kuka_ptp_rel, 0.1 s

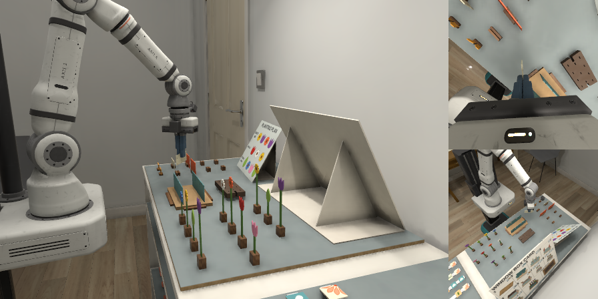R joints -15 7 127 0 46 -34, 427 100 117, 0 0 -100, 75 -66 0, 1. Torso joints 451. Camera 161 -956 359, 36 91 -21, 93 -37 -1

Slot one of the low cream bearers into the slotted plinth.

PTP_REL {A1 2.60, A2 -0.81, A3 0.81, A4 -0.24, A5 -0.13, A6 4.70}
GRIP(0.0)
